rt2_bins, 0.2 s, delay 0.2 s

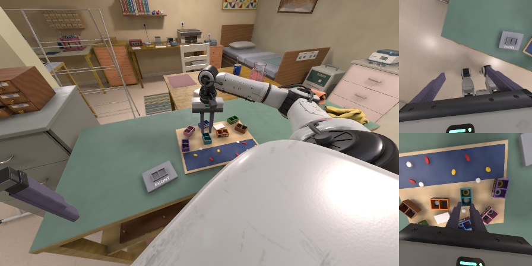R 423 -448 59, 0 0 -100, 74 68 0, 26. L 350 106 225, 0 0 -100, 0 -100 0, 128. Base. Head -48 43. Camera 125 -62 496, 48 -54 -68, -75 -66 0

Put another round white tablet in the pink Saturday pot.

0 131 123 128 129 128 130 204 128 128 128 128 128 128 0 128 128 128 128 128
